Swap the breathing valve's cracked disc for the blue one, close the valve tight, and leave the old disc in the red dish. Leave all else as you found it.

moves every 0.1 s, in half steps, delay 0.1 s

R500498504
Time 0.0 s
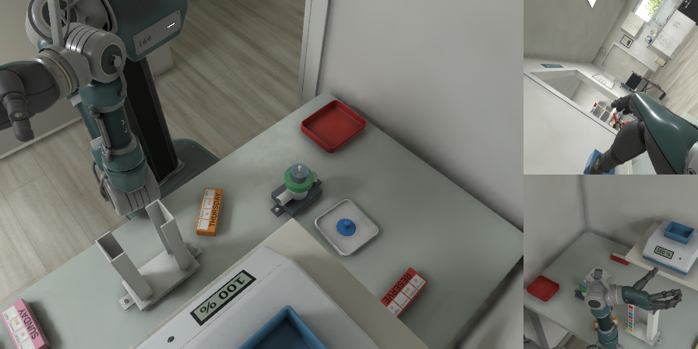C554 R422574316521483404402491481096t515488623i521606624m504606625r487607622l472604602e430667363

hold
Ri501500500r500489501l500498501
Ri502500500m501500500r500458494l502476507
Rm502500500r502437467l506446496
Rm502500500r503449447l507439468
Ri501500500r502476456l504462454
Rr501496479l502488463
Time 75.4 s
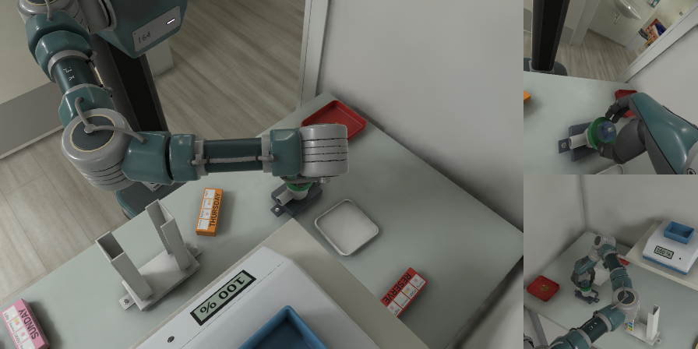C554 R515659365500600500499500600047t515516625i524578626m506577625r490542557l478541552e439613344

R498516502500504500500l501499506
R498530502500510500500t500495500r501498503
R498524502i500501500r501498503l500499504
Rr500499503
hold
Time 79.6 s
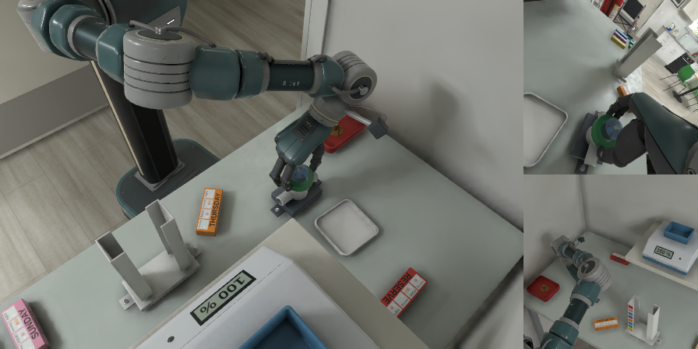C554 R515664365500600499417499445053t514511624i524579626m506579626r490543556l478542551e461591363

R502500504502496500500t500498500i500501500m500501500
R502500504500492500500t500498500i500502500m500502500
R500500504500476500500t500496500i500505500m500504500
R500498502500456500500t501493500i500510500m500510500r500499502l500499504e488478495
R500498502500428500500t501495500i500508500r500498506l500499503
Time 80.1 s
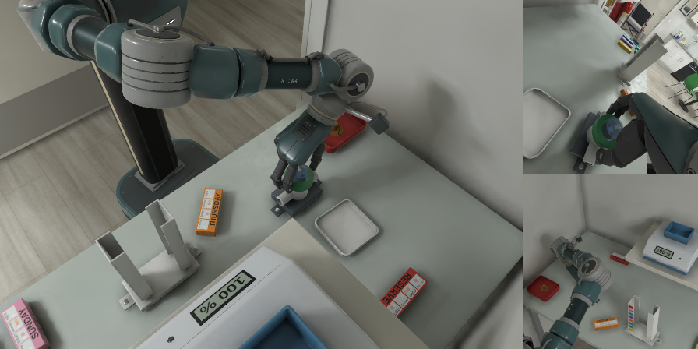C554 R515664365500600499424500435062t513507624i524584626m506584626r490543556l478541551e460590362

R502498502500404500500i500504500m500505500r500499504l501498506
R500500504500390500500t501500500r500497504l501499504e450466468
R500498502498388500500m500499500r500498504l500500503
R500498502498390500500l500500502
R502498502500390500500e423484454
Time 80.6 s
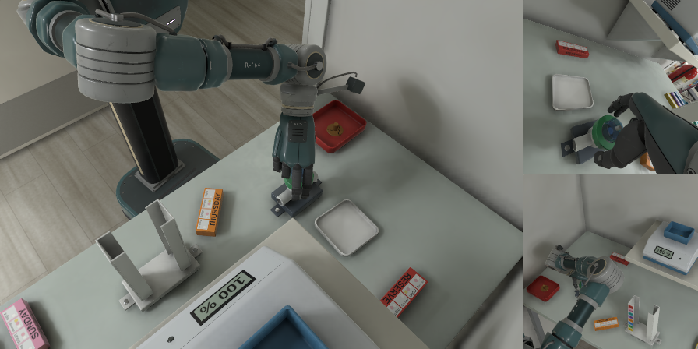C554 R516664365500600500503500400072t515504624i524590626m506590626r490539563l478540558e450581356

R502498502500390500500r500501502
R500498502498388500500l500500501e415500456
R500500502498388500500
R500498502500392500500e422508466
R500500502500410500500e445496482
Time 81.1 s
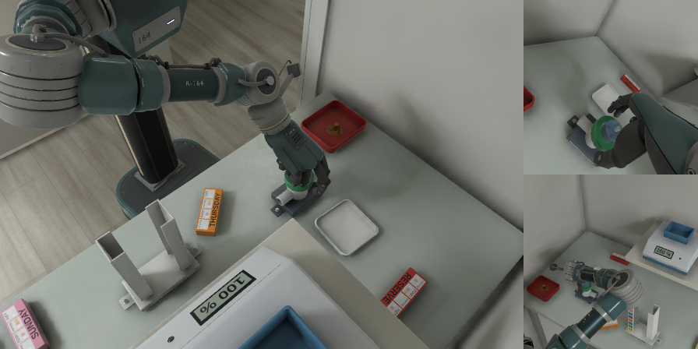C554 R516664366499600499585500448071t515504624i524590626m506590626r490540566l478539559e429580345

R502498500500426498500e468486496
R502500502502436500500
R500498500502440500500
R500498500500442500500e478552476
R498500502500442500500e472590466
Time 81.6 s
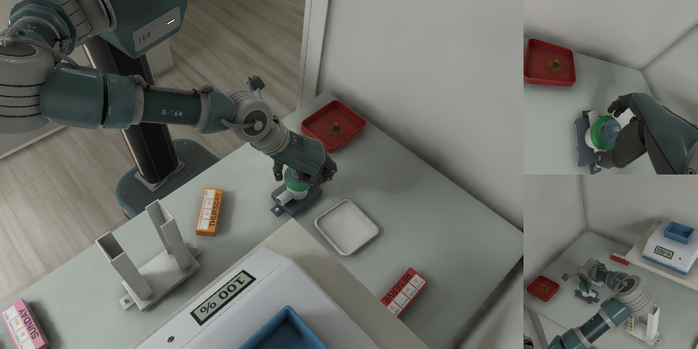C554 R516664366499600500600501508071t515504624i524590626m506590626r490540566l478540559e420579342

R496502502500442500500e482600471
R496500502500434500500e491602479
R498498504498422500500e509614489
R498500502500412500500e532606502
R498502502500402500500
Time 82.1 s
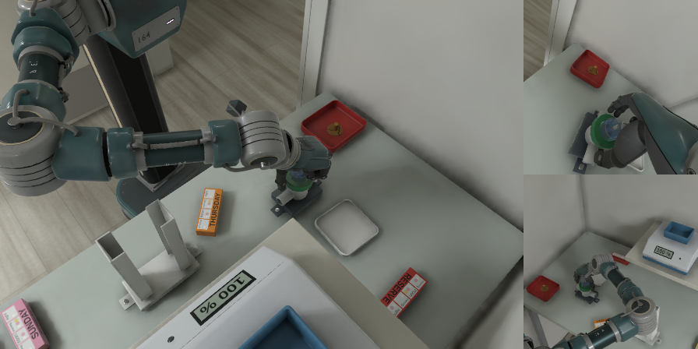C554 R515664366499600500578501563071t515504624i524590626m506590626r490540566l478540559e418603336

R500500504500394498500
R500498504500398498500e588512530
R498498504500412500500
R498496502498446500500
hold
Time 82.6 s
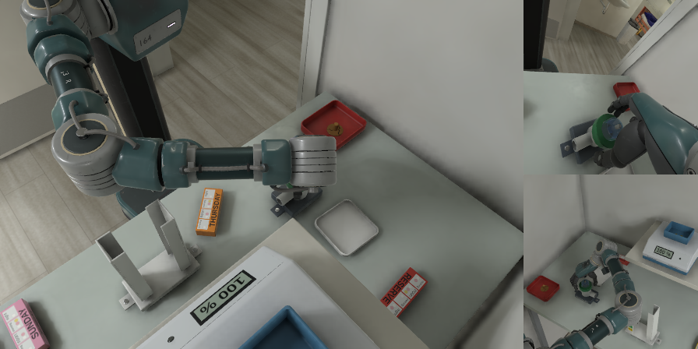C554 R515664366500600501507499600071t515504624i524590626m506590626r490540566l478540559e435613342

hold
hold
Rt500503500i500499500m500497500
R502498502498504500500t500508500i500493500m500492500
R502498502500518500500t500512500i500489500m500488500
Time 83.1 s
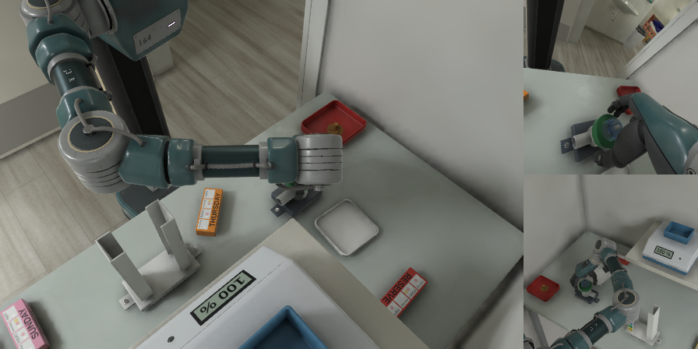C554 R515664365500600500504500600069t515505624i524589626m506588626r490540566l478540559e437613343

R500498502500538500500t500511500i500489500m500489500
R498500502500566500500t500504500i500496500m500495500
R500500502498590500500t501505500m500496499
R500500500500602500500t502519497i499492499m500490497r500500498l501500498e420474472
R502500500500602500500t503532493i498484497m500484495r500500497
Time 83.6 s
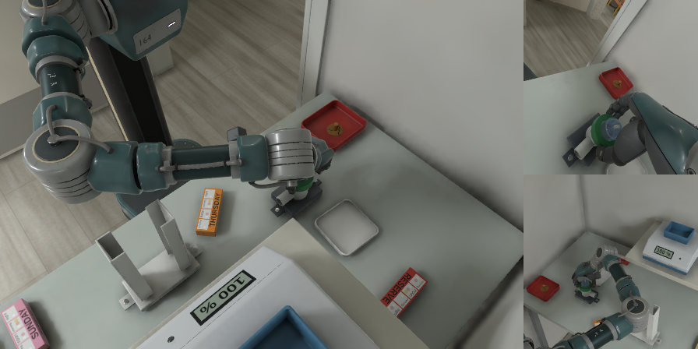C554 R515664366500600499553501585054t515512625i524581626m506581626r490540566l478540559e427613339

R502500502500592500500t503535491i498482497m500482495l501500497e451444490
R502500502500582498500t502534491i498481497m500480495r500500497
R502498502500578498500t501533492i498483497m500482495r500500497l501500498
R502498500500576498500t501530493i498484498m499483496l500500498
R504500500500574500500t500527494i498486498m499485496r500500497l500500498e504498500
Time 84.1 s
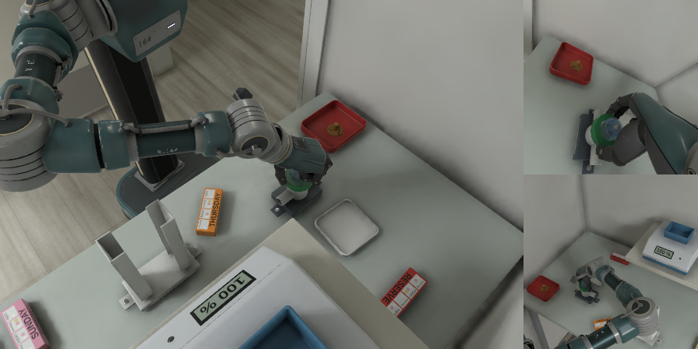C554 R515664366500600500597500525051t516514625i524580625m507579625r490540561l479540556e415600336

R502500500500576500500t500523496i499489499m500488498l500500498e510538497
R502500498500588500500t500521497i499491499m500490498r500501497l500501498
R502500498500598500500t499520497i499492499m500491498l500501498
R502500500498604500500t499519497i499493499l500501498
R502500500498606500500m500492498r499501499
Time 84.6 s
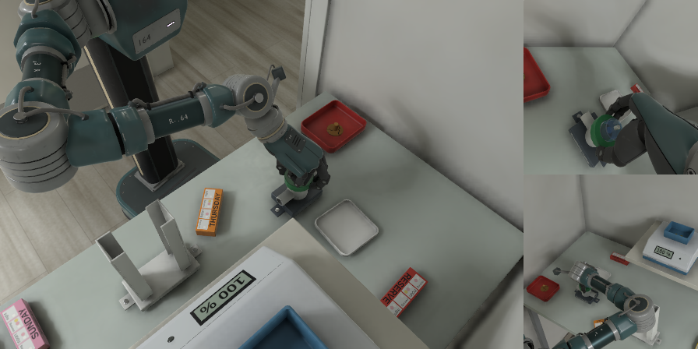C554 R515664366499600501588501452052t515512624i524578625m506578625r490541558l479541552e420602337

R502500500500608500500t501521497i499493499m500491498l500501499
R500500500500608500500t502524496i499492499r499501499l500501499e589496539
R500500500500608502500t503526496m500490498r500501499e589494545
R500500502500606502500t504525496r500502499e586474552
R500500504500606502500e580450560
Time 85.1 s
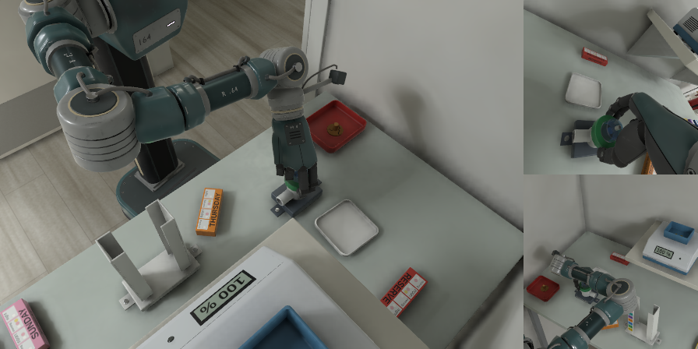C554 R516664365500600501513500401052t512512624i524578625m506578625r490542556l478542551e441602345

R500500504500606502500e574454561
R500500504500606502500e566472559
R500500504502602502500t506523497e554478554
R500500504502586502500e541482545
R500500504502564500500e528488532
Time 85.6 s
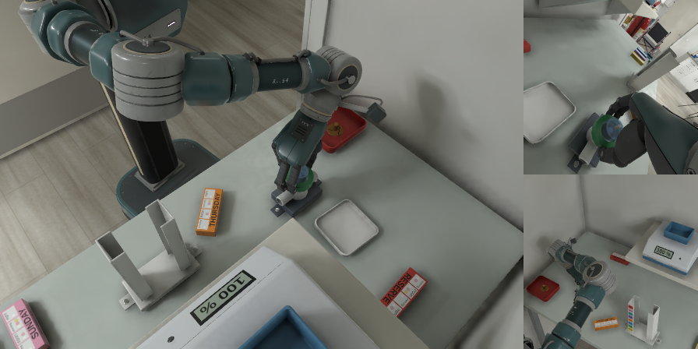C554 R515664365500600499430500428052t513513624i524579625m506579626r490543556l478542551e457593359

R500500504502534500500
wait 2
Rt503516498i499493499m500492498
Rt501505500i500498500m500498500
R502500504502498500500t500499500i500501500m500501500
R502500504502496500500t500499500i500501500m500501500
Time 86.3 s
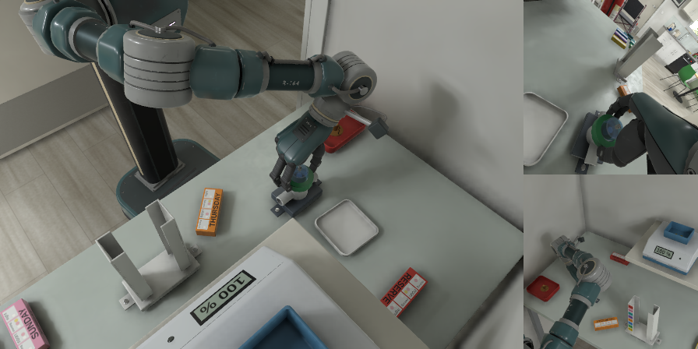C554 R515664365500600499417500445053t514512624i524580625m506580626r490543556l478542551e461591363

R500500504502496500500t500498500i500502500m500502500
R500500504502492500500t500498500i500502500m500502500
R500500504500476500500t501494500i500506500m500506500r500499502l500499501
R500500504500456500500t501493500i500508500m500508500r500497503l500498504e490482495
R500498504500428500500m500506500r500498506l501497504
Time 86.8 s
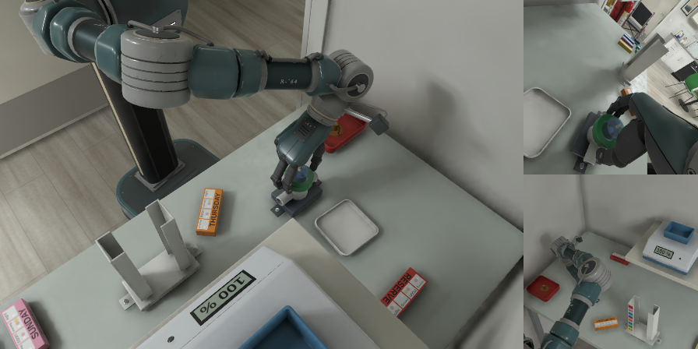C554 R516664365500600500424500434063t514508624i524585626m506586626r490542557l478541551e460590363

R500496502498404500500r500500505l501499505
R500498502498390500500r500500503e452466470
R500498502498388500500t501500500r500500502l500500503
R502498502498390500500r500500502e433474459
R502500502498390500500r500500502l500500502
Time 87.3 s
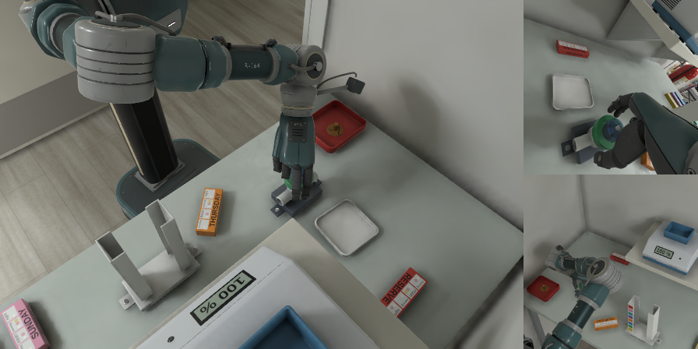C554 R516664365500600500503500400072t515503624i524590625m506590626r490541563l478539558e449582356

R500500502500390500500r500500502e417494454
R500498502500390500500l501500501
R500498502500388500500r500499501e413508458
R500498502500392500500r500499501
R500498502500408500500e445498482
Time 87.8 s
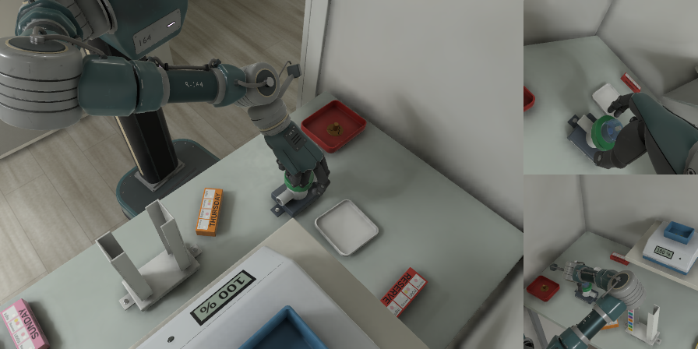C554 R515664366499600500585501448072t515503624i524590625m506590626r490540565l479539559e429581345

R500500500500426498500e468490496
R502498500500436498500
R502498500500440500500e481520487
R500498500500442500500e478558474
R498500502500440500500e476586468
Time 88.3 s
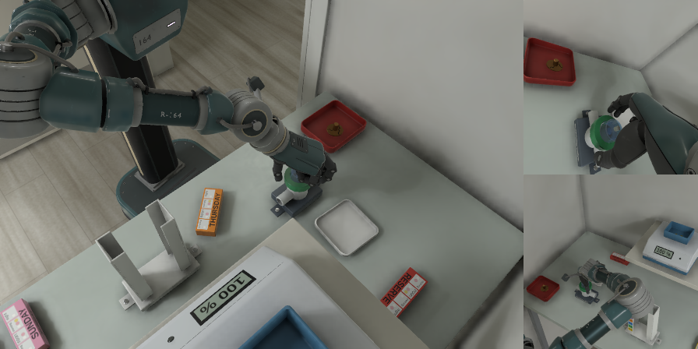C554 R516664366499600500600501508072t515503624i524590625m506590626r490540566l479539559e420581342

R496500502500440500500e480602470
R498500502500432500500e497608480
R498500502500420500500e517612491
R498502502500410500500
R498500504500400500500
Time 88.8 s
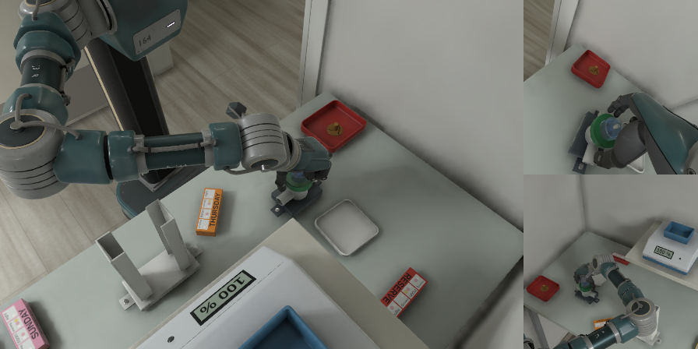C554 R515664365500600500577500564072t515503624i524590625m506590626r490540566l479539559e418605336

R498496504500394498500
R498498504500400498500
R500500504498416500500
R500500504498450500500
hold
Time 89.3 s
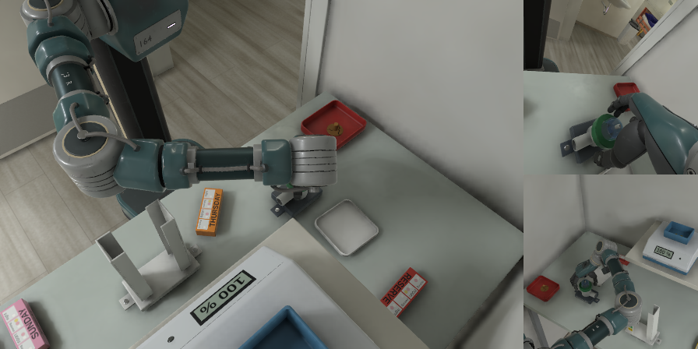C554 R515664366500600501506499600072t515503624i524590625m506590626r490540566l479539559e435614342

hold
hold
hold
hold
hold
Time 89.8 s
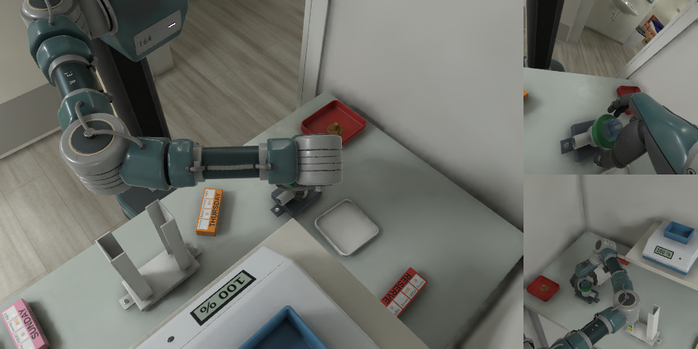C554 R515664365500600500503500600072t515503624i524590625m506590626r490540566l479539559e437614343

R500500502
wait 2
Rt500501500
Rt500507500i500494500m500494500
R500500502500504500500t500512500i500488500m500488500
R500498502500518500500t500512500i500488500m500488500
R500498502500538500500t500504500i500499500m500498499
R500498500498566500500t501514498i499495499m500495498r500501498l500500499e444494476
